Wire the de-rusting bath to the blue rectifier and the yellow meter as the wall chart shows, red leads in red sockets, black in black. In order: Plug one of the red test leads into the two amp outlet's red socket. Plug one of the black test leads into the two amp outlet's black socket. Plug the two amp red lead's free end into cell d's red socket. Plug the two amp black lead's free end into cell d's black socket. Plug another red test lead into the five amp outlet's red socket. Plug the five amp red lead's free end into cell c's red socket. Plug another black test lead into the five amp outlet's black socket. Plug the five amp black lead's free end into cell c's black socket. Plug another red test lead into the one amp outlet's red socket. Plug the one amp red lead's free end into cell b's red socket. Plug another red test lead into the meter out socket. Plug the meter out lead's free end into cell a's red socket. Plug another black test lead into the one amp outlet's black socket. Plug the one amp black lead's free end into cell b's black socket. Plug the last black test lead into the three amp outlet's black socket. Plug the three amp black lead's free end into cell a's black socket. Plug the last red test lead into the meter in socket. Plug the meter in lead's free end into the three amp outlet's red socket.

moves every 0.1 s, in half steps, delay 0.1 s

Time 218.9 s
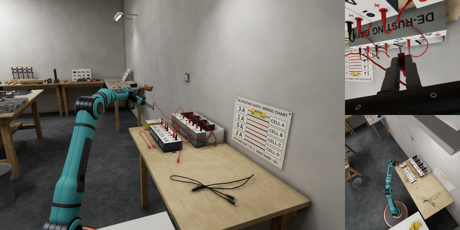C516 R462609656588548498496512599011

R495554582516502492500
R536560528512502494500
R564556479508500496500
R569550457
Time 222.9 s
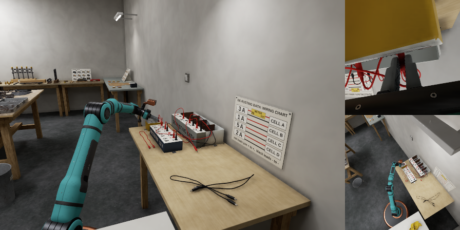C516 R473637666591541501499500600011

hold
hold
hold
R498494496501500498513
R495494496
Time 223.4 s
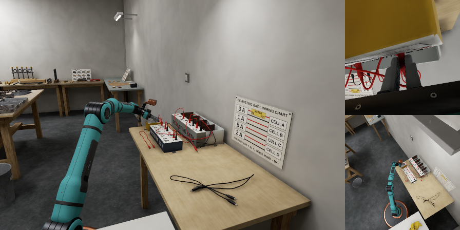C516 R473637666591542501499500600011

R474490498
R454480497499498502500
R440450496489494507500
R442416496481488515500
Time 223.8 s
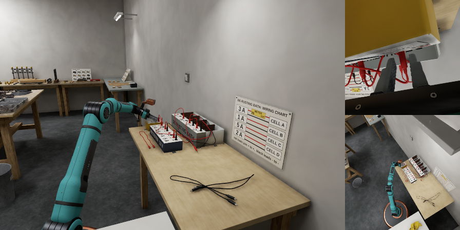C516 R469635666591542502498500600024

R461384492469480524500
R481372482461470531500
R512392459452464536500
R538428431446460537500
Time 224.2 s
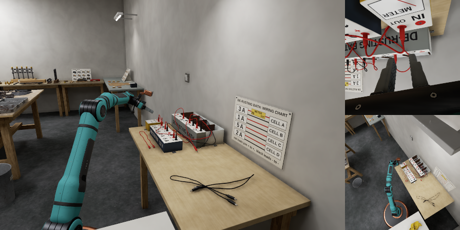C516 R461617665584554503486517598024

R566470405442460539500
R580498390444460540500
R588514381448458541500
R589518379453456542500
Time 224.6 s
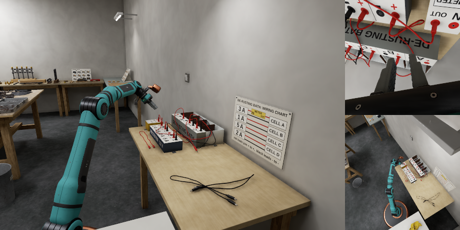C516 R473610647565576498451544575024

R589520379460454542500
R590520380466454544500
R589520382471452544500
R589518382477450546500
